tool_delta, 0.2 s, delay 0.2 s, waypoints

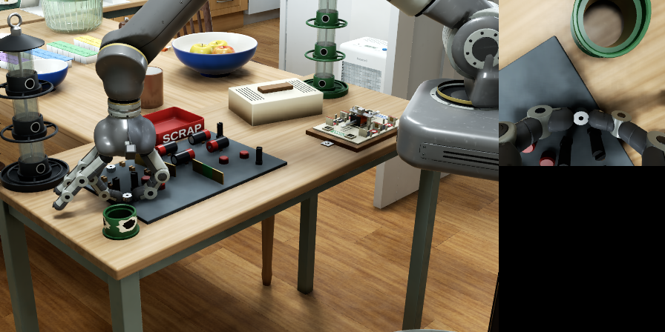R -232 631 1214, -4 100 -1, -98 -4 -21, 15, tips 0 -22 158, 30 124 157, 0 17 160, -30 125 157. Base. Camera 1403, 0 42 91, 100 -1 0

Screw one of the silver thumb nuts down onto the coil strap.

R500500498499500500485t500507496i500489509m500488494r500490508 B500500500
